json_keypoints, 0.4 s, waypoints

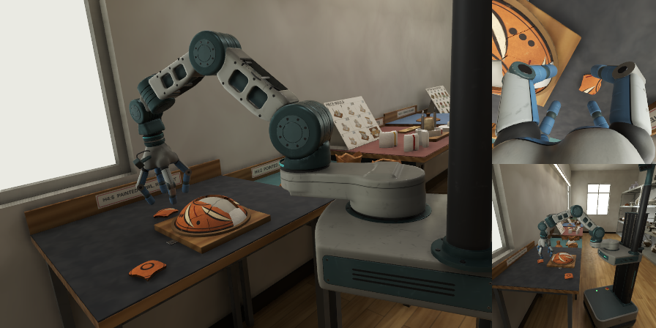R 683 -65 85, 0 -12 -99, 81 -58 7, 86, tips 0 -53 157, 52 0 157, 0 53 157, -53 0 158. Base. Camera -5 677 371, 47 -86 -22, -88 -46 -11
{"arm": {"points": [683.3, -50.8, 204.6, 639.5, -34.4, 81.9, 726.1, -95.8, 88.9], "thumb": [0.0, -52.7, 157.3], "index": [52.2, 0.0, 157.4], "middle": [0.0, 52.8, 157.5], "ring": [-52.5, 0.0, 157.6]}, "base": [0.0, 0.0, 0.000]}

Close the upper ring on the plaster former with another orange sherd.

{"arm": {"points": [727.2, -91.5, 181.9, 675.6, -88.1, 61.1, 782.2, -96.7, 62.7], "thumb": [0.0, -52.9, 157.3], "index": [52.9, 0.0, 157.5], "middle": [0.0, 53.7, 157.4], "ring": [-53.4, 0.0, 157.4]}, "base": [-0.5, 0.0, 0.000]}
